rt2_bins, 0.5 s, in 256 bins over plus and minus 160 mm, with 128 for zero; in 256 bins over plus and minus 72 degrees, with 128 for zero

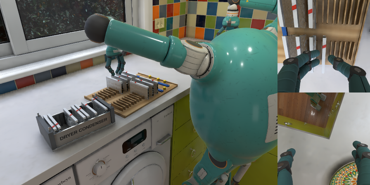R 311 -348 201, 1 1 -100, 84 54 1, 126, tips 0 -75 146, 12 74 147, -12 74 147. L 446 329 125, 0 0 -100, -27 96 0, 18, tips 0 18 145, 12 -17 147, -12 -16 147. Base. Camera -514 767 525, 77 -46 -45, -52 -85 -3

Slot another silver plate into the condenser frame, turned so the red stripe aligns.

0 128 128 128 128 128 128 0 128 128 128 128 128 128 128 128 128 127 129 100 128 128 128 230 128 124 128 128 131 128 128 131 128 128 128 128
